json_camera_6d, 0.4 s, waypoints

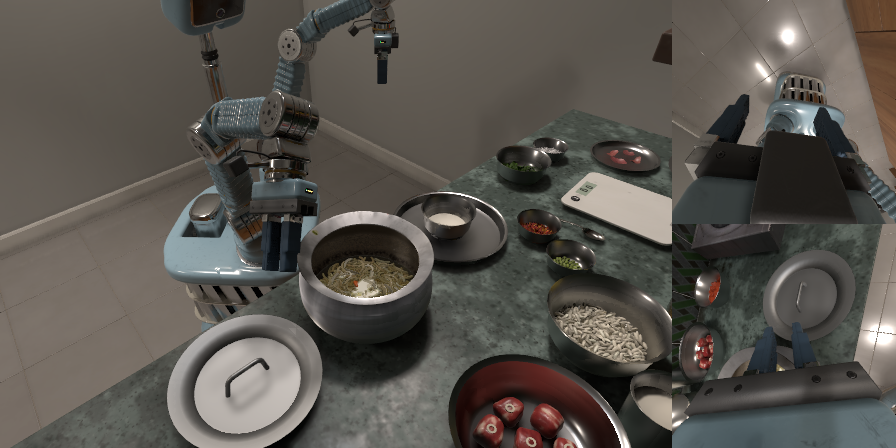R -85 59 656, -6 99 -9, -82 0 58, 25. L 143 -464 1346, 5 78 63, -9 63 -77, 94. Camera 606, -5 -78 -63
{"right": {"position": [-0.085, 0.059, 0.656], "rotation": [-0.573, -0.103, -0.813, -0.818, 0.004, 0.575], "gripper": 0.025}, "left": {"position": [0.143, -0.464, 1.346], "rotation": [0.995, 0.019, -0.101, -0.091, 0.628, -0.773], "gripper": 0.094}}

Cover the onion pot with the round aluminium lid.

{"right": {"position": [-0.132, 0.160, 0.641], "rotation": [-0.814, -0.106, -0.572, -0.563, -0.102, 0.820], "gripper": 0.025}, "left": {"position": [0.143, -0.464, 1.346], "rotation": [0.995, 0.018, -0.102, -0.090, 0.628, -0.773], "gripper": 0.094}}
